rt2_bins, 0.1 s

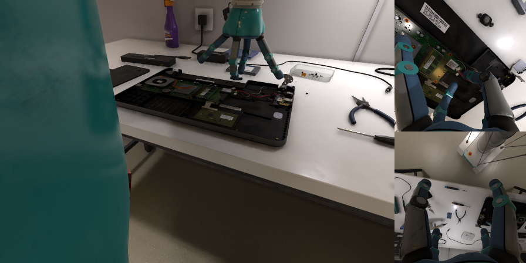R 418 22 316, 0 0 -100, 0 100 0, 126, tips 0 -73 123, 72 0 123, 0 72 123, -72 0 123. L 430 425 60, 0 1 -100, 86 51 0, 20, tips 0 17 123, 96 0 108, 0 -17 123, -90 0 114. Camera 121 77 210, 41 71 -57, 87 -50 0

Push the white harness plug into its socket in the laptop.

0 128 128 128 128 128 128 0 128 128 128 128 128 128 128 128 128 128 128 128 128 128 128 128 128 129 214 128 128 128 128 128 128 128 128 128 128 128 128
